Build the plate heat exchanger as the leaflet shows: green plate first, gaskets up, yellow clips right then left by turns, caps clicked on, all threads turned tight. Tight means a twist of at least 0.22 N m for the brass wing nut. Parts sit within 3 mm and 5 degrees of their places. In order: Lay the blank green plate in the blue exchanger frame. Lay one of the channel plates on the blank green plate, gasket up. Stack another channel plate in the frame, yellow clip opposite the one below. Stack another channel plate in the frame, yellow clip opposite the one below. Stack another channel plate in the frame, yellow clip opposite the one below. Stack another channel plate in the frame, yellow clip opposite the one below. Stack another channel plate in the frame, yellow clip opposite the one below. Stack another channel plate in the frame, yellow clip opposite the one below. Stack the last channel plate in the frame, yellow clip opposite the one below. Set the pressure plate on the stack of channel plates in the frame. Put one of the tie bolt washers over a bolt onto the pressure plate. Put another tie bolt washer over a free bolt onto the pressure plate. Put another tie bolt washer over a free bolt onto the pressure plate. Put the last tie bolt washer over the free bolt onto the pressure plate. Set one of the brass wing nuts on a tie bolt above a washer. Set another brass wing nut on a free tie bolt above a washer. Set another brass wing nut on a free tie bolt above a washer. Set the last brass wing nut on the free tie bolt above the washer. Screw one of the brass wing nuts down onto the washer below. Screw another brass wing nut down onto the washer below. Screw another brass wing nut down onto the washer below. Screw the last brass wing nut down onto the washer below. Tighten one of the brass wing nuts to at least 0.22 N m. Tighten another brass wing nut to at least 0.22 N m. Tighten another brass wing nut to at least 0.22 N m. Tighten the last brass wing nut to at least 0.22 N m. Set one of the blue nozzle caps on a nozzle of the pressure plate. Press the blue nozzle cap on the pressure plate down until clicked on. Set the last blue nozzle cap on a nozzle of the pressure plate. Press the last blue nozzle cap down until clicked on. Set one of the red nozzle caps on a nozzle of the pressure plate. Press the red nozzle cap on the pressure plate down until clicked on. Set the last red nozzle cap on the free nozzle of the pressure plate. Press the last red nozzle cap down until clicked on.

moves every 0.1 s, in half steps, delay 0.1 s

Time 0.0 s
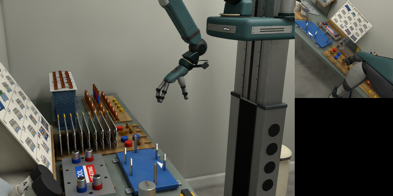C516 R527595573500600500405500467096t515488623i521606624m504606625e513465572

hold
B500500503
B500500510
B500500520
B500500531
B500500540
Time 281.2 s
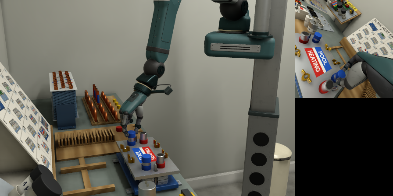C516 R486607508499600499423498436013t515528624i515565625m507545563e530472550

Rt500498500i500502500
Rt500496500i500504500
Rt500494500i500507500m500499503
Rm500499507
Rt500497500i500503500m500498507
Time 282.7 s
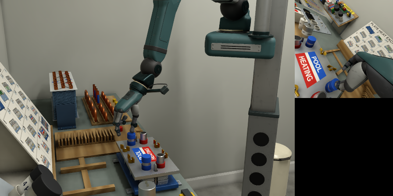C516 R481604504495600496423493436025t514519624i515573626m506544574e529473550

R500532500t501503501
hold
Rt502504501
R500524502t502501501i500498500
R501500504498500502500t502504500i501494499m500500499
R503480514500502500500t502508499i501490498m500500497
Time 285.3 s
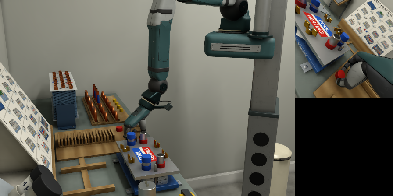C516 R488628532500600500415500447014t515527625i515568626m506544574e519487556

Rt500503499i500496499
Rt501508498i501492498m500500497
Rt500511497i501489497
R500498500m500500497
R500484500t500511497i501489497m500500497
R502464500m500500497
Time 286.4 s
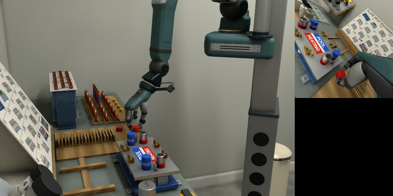C516 R490607526500600500418500443012t515529624i515566625m506544566e525470557

R542470380500474500500m500500497
R544492369500474500500
R545498367500474500500
R547500367500476500500
R550500368500476500500
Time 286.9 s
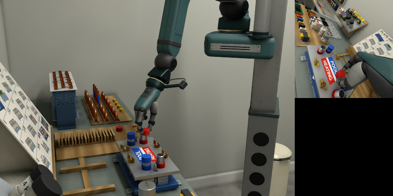C516 R500601496500600500433500426012t515529624i515566625m506544563e538466546

R547500373498478500500
R543500388498482500500
R531508421498488500500
R518514456
R507514484
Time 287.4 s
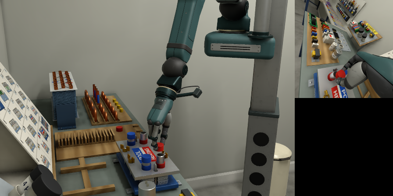C516 R509602470500600500445500416012t515529624i515566625m506544563e546473535

R503504495500500500500
R502500500500500500500
hold
R500502502
R500506502498500500500
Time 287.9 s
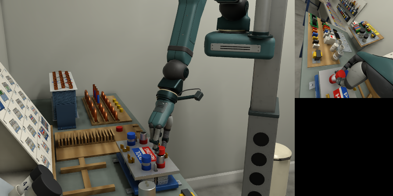C516 R509603468500600500446500416012t515529624i515566625m506544563e547475534

R500512502496500503500
R500516500
R500518500
R500516500
R500514500t501508498i501492498m500501500
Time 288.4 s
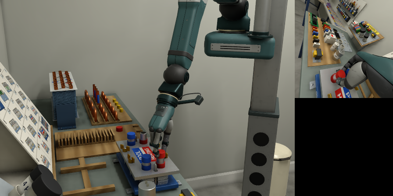C516 R509606468499600498446498416012t515528624i515566625m506544563e546477533

R500508500t500503500i500497500
R500504500t500499500i500501500m500499500
Rt500497500i500503500m500499500
Rt500495500i500505500
Rt500494500i500506500m500500505
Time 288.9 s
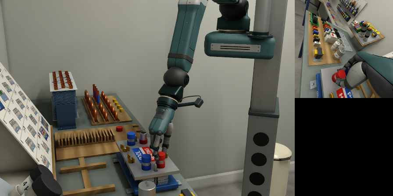C516 R509608468499600498446498416015t515526624i515568625m506544563e546479532

Ri500504500m500500506
Rm500500506
R500490500m500500506
R500476500m500500505
R493470487496500503500m500500502
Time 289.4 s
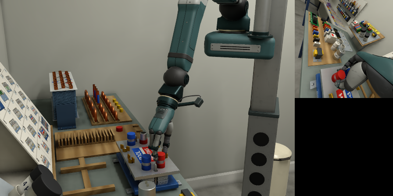C516 R509607468499600498446498416023t515521624i515573625m506543571e546479532

R482478469493500505500m500500502
R480496469493500503500
R486516482
R495524495498500500500
R500532500
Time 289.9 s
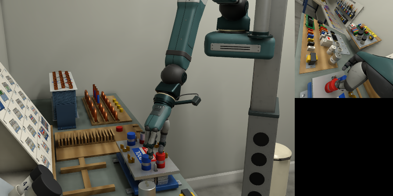C516 R506604463497600494446493416023t515520624i515573625m506543574e546479532

R500534502
Rt501502501
R500532502
hold
Rt502502501
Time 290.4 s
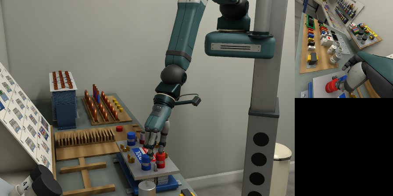C516 R506604463497600495446494416024t514520624i515573625m506543574e546480532

R499518506t502501501i501498500
R498490511498502500500t502505500i501494499m500500499
R488476533498504500500t502508499i501490498m500500497
R476474566498508502500t501510498i501489498
R467486602500514502500t500498500i499503501m500500502
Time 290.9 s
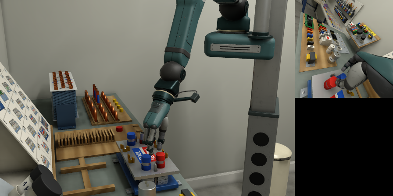C516 R505602467497600496444495417014t516526624i516566624m506543572e546477534

R458498620502518500500m500500502
R455502627502520500500m500500502
R456500629502520502500
R456498631504520501500i500501500
R454500629504522499500
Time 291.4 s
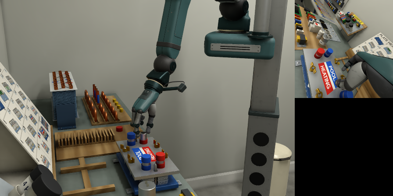C516 R495600497496600497432495427019t515523624i515571625m507543574e538468544

R454502629504524499500
R454504629504526499500
R456510629504526499500
R455522627504526499500
R455534627504526499500
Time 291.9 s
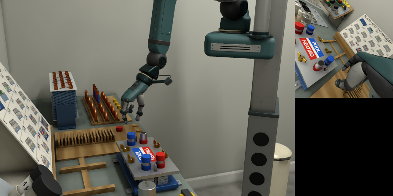C516 R485602529497600500417497444020t515523624i515571625m507543574e528464559

R455544625504526499500
R457546623502526500500
R459550624502526500500
R460548620502526500500
R462544609502524500500
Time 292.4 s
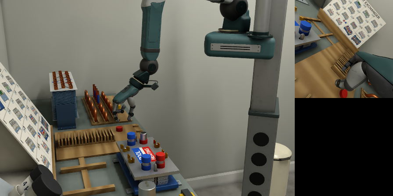C516 R474613560498600503407499464020t515523624i515571625m507543574e516472574

R472538585502518500500
R484534552502510500500
R492524524
R498512509
R497502505
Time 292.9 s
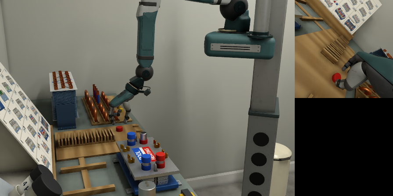C516 R470622574499600504403500475020t515523624i515571625m507543574e510481585

hold
R500500502
R500506502
R498518502500502500500
R499528504
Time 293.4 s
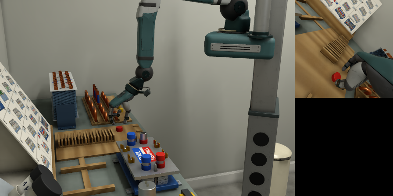C516 R469622575499600505403500475020t515523624i515571625m507543574e509482585

R498530502
R500524500t500504500i500495500
hold
R500504500t500504500i500495500
Rt500503500i500495500
